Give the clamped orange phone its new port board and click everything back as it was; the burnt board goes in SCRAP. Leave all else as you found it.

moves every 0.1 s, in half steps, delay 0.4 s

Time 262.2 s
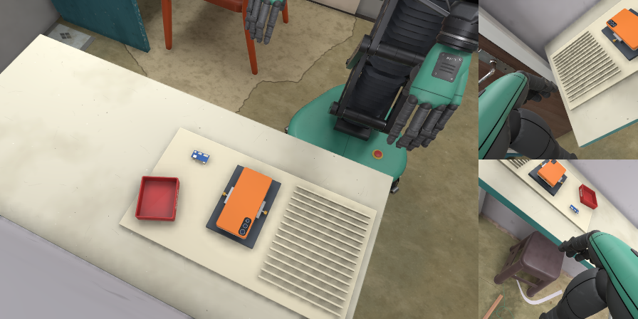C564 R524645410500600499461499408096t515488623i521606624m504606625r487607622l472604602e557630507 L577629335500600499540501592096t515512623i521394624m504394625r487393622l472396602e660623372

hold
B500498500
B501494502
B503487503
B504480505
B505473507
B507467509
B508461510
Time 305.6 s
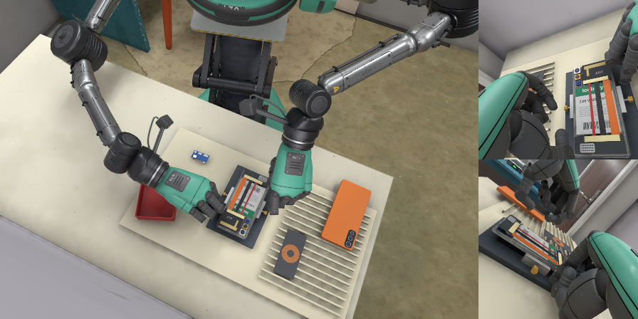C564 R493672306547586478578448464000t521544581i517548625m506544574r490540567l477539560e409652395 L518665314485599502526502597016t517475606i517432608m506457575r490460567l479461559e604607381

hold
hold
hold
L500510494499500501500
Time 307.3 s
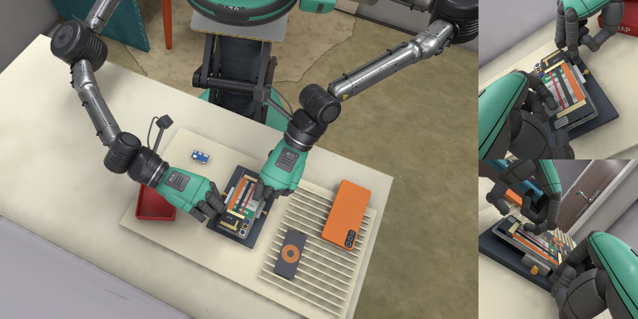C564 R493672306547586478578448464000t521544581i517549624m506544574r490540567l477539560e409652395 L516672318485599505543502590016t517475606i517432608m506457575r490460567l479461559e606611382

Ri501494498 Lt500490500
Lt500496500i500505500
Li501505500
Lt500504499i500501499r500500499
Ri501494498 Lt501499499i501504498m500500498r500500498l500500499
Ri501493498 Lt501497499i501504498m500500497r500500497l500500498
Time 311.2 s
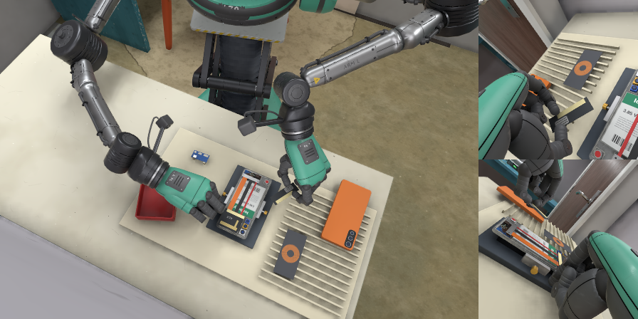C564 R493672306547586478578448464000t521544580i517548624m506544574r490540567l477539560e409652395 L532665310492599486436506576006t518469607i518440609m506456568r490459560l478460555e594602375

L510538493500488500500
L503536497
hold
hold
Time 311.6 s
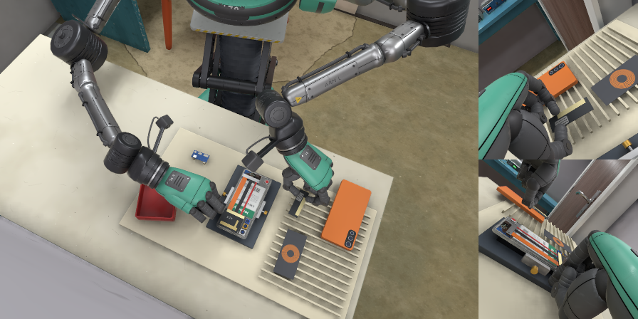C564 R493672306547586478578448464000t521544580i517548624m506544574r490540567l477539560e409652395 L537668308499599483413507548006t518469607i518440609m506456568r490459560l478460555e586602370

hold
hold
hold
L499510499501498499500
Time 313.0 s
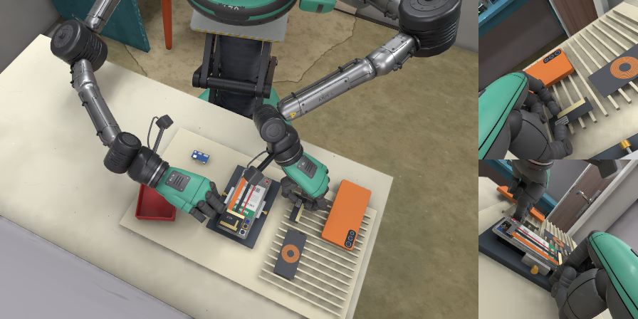C564 R493672306547586478578448464000t521544580i517548625m506544574r490540567l477539560e409652395 L537676308499599484412507546006t518468606i518439609m506456568r490459560l478460555e585606368

Lt500499500i500502499
Lt500501500i500499500
Lt500502500i500499500
Lt500503501i500498500
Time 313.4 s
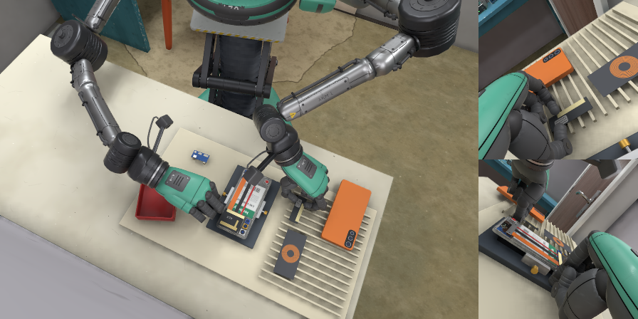C564 R493672306547586478578448464000t521544580i517548625m506544574r490540567l477539560e409652395 L537676308499599484412506546005t518468606i518439609m506456568r490459560l478460555e585606368

Lt500504501i500497500
Lt500507503i499492500m500500501r500500501l500500501
Lt499508503i499493499m500501503r500500502l500500502
Lt499509502i499494498m500501504
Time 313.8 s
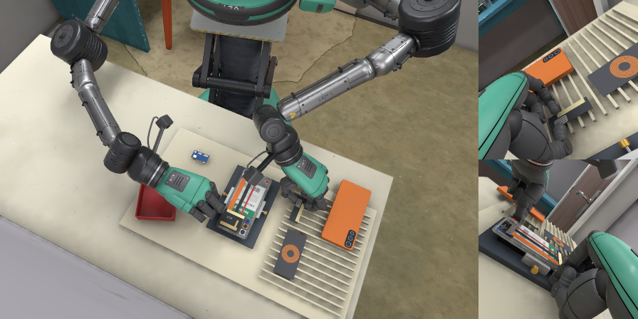C564 R493672306547586478578448464000t521544580i517548625m506544574r490540567l477539560e409652395 L537676308499599484412506546007t518469605i518438609m506456568r490459560l478460555e585606368

L499508499t498508502i499498499m500500504r500500502l500500502
Lt498507502i500501500r500500502
L499506499t498506502i500503500m500500502r500500502l501500502
L499502501t499506503r500500502
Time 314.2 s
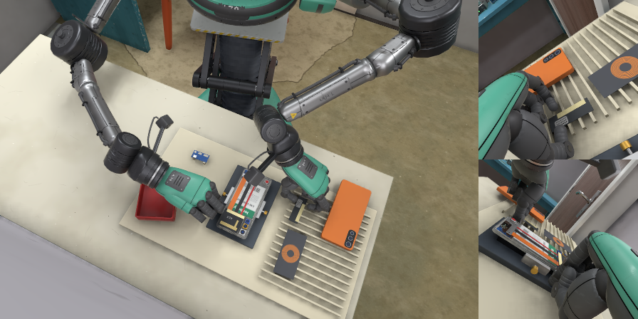C564 R493672306547586478578448464000t521544580i517548625m506544574r490540567l477539560e409652395 L537676308499599484411506546013t518472605i517431608m506457570r490459562l478460556e585606368

L500498500i500501500
L500492500r500501501l500501501
L500486497t500502501r500501501
L500482497t501497499
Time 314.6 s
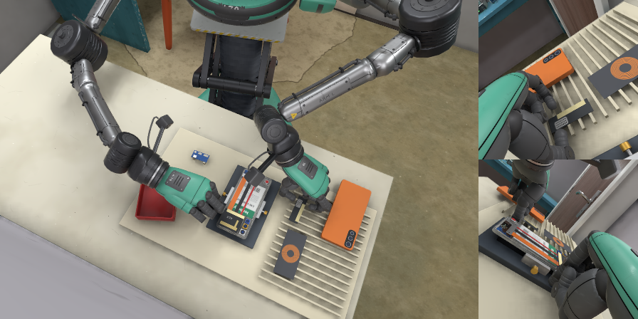C564 R493672306547586478578448464000t521544580i517548625m506544574r490540567l477539560e409652395 L537676308499599484411506546017t517476605i517431608m506457574r490459564l478460558e585606368

L500488497t501494499
hold
hold
Ri501496498
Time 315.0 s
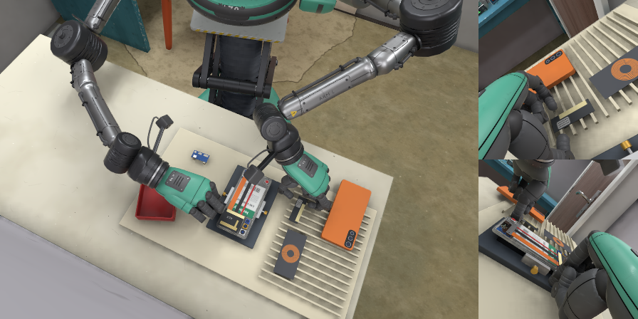C564 R493672306547586478578448464000t521544580i517548625m506544574r490540567l477539560e409652395 L537674308499599484412507546021t516480608i517432608m506457574r490460566l478461559e585605369

L500498500t499504499i499496500e500492503
L500484500t499506500i499493500e499486504
Ri501494497 L494470500
Ri501495498 L477468508t500503500i500497500
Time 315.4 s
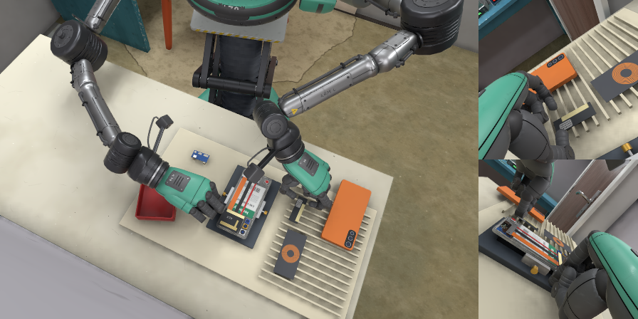C564 R493672306547586478578448464000t521544580i517548625m506544574r490540567l477539560e409652395 L537673308499599484412507546016t517475607i517432608m506457574r490460566l478461560e585605369

L453474521500498503500
Ri500496499 L426486533500496506500
Ri501494498 L410496540501496507500e442490484
Ri501494498 L412502541504496507500
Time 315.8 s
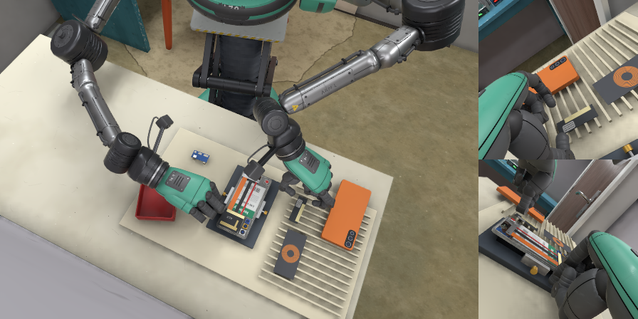C564 R493672306547586478578448464000t521544581i517548624m506544574r490540567l477539560e409652395 L537669308499599484412507546024t516480607i516425608m506457574r490460566l478461560e584602369

L420504536503496506500
L444510526501496504500
Ri501493498 L464514515
L484512507501500501500
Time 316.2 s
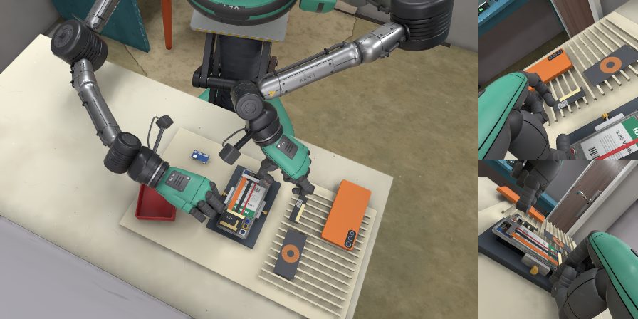C564 R493672306547586478578448464000t521544581i517548625m506544574r490540567l477539560e409652395 L521666316496599484410503544025t517481606i517425608m506457574r490460566l478461560e574600366

Ri501495498 L494506500
hold
hold
Ri501495498
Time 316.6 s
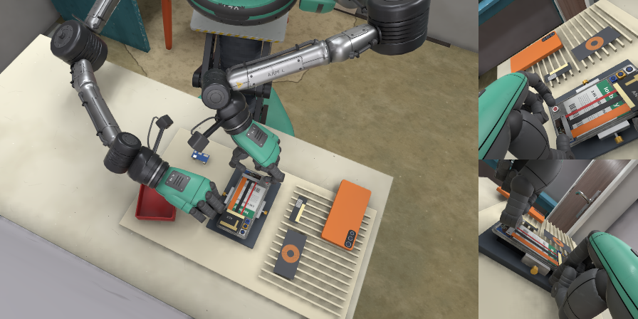C564 R493672306547586478578448464000t521544580i517547624m506544574r490540567l477539560e409652395 L510668321494599485409501542025t517481606i517425608m506457574r490460566l478461560e568602364

Ri501496498
L500500500
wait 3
Ri500496498 L500510497
L499518496
L499520496
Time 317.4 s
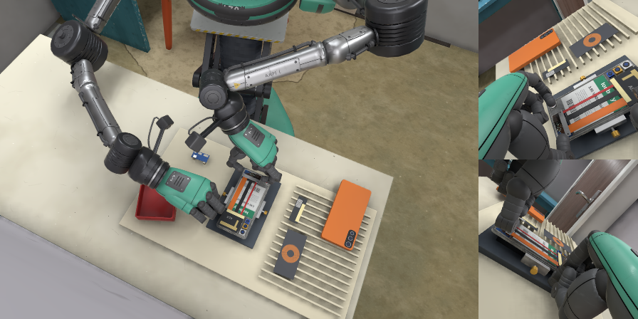C564 R493672306547586478578448464000t521544580i518546624m506544574r490540567l477539560e409652395 L510668321494599485409501542025t517481606i517425608m506457574r490460566l478461560e568602364

L499514496
L499510499
Ri500497499
hold
Ri500498499
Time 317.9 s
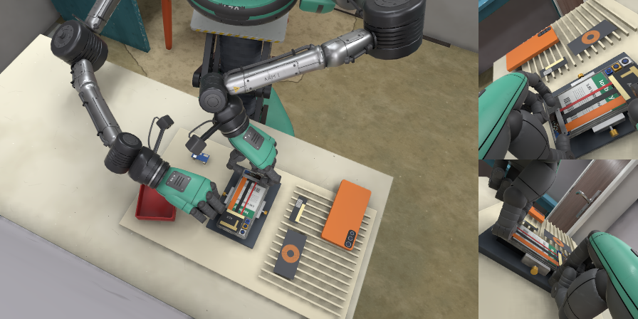C564 R493672306547586478578448464000t521544580i517546624m506544574r490540567l477539560e410652395 L510671320494599485409500542025t517481606i517425608m506457574r490460566l478461560e567603364

Ri500498499 Lt500498500i500503500
Ri500499499 Lt500495500i500505500
L501500499t500496500i500505500
Li500501500
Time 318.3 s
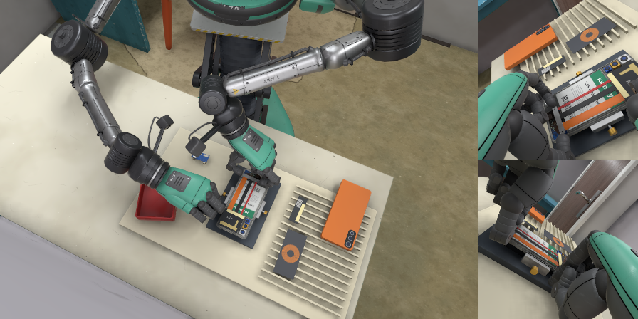C564 R493672306547586478578448464000t521544580i517547624m506544574r490540567l477539560e409652395 L510672320494599485409501542025t517481606i517425608m506457574r490460566l478461560e567604364

Lt500503500i500501500
Ri499500500 Lt500500499i501503499m500500499r500500499l501500499
Lt500499499i501504498m500500497r500500497l501500497
Ri499501500 Lt500497499i501505498
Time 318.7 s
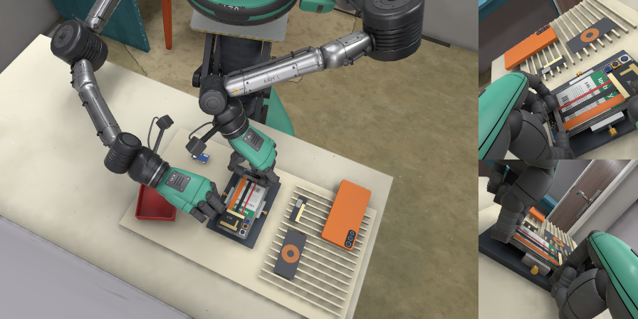C564 R493672306547586478578448464000t521544580i517547624m506544574r490540567l477539560e409652395 L510671320494599485409501542021t517479606i517429608m506457574r490460566l478461559e567604364

Lt500497499m500500497r500500497l501500497
Ri499501500 L500500497m500500497r500500497
L500498497i500505499m500500497l500500498
Ri499502500 L500496497t500497499m500500497r500499497l500499498
L500492497m500500497
Ri499503500 L500488497t500498499i501504499m500499498l500499499
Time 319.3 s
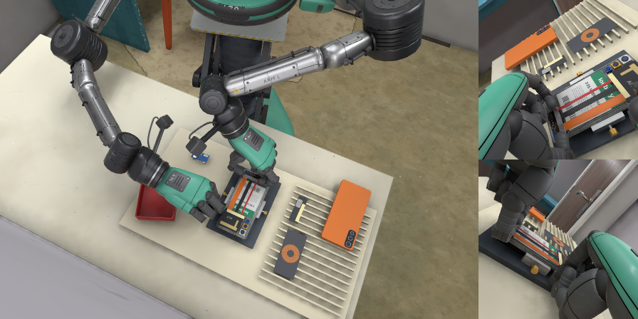C564 R493672306546586478578449464000t521544580i517548624m506544574r490540567l477539560e409652395 L510671321494599485409501542020t517478606i517430607m506457570r490460562l479461556e567604364

Ri499503500 L499484499r499499499l500499499
Ri499504501 L499482499t500495498i501506497m500499499
L500492500t500497499i500505498e501490504
Ri498504501 Lm500500501l500500501
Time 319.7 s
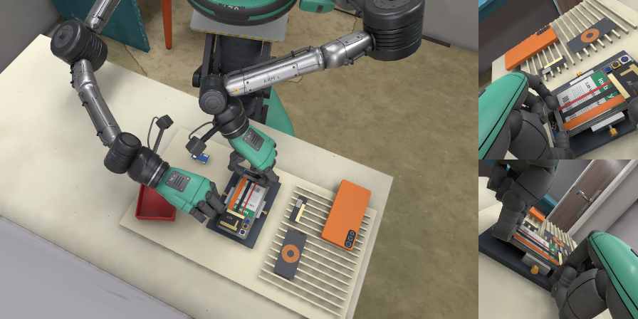C564 R493672306547586478578449464000t521544580i517548624m506544574r490540567l477539560e409652395 L510671320494599486409501542020t517478607i517430608m506456566r490459559l479460554e567604364

Ri498505501 Lr500500501
Ri498506501 Lm500501502
Lr500500501l501501501
L501500496
